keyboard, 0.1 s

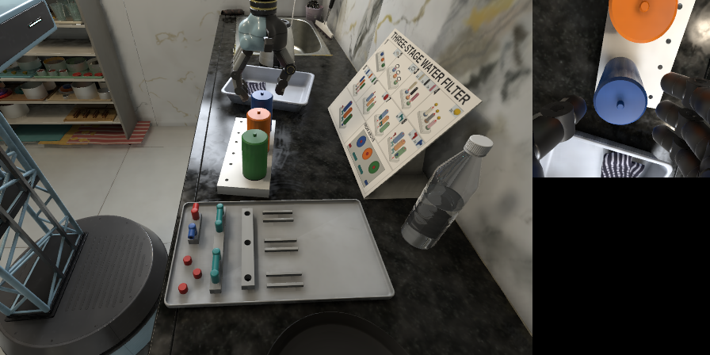R 0 355 718, 0 100 -1, -100 0 -8, 71, tips 0 -48 176, 30 47 178, 0 46 178, -30 46 178. Base. Camera 516, 2 69 72, 100 -3 0

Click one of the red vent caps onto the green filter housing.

> z52 thumb 0 -14 0 index 0 24 -7 middle 0 15 0 ring 0 24 -7
